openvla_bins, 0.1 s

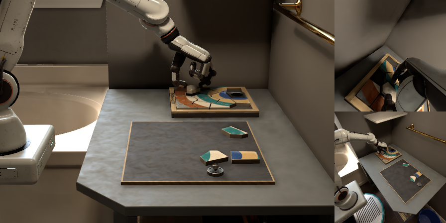R 87 -79 1779, 0 95 32, 99 -4 11, 21, tips 24 38 155, 24 96 157, 9 64 89, -14 61 79, -31 60 72. Base. Camera 535, 0 -95 -32

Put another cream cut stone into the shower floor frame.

128 130 129 128 127 128 11 128 128 128 128 128 128 128 128 128 128 128 128 128 128 128 128 128 128
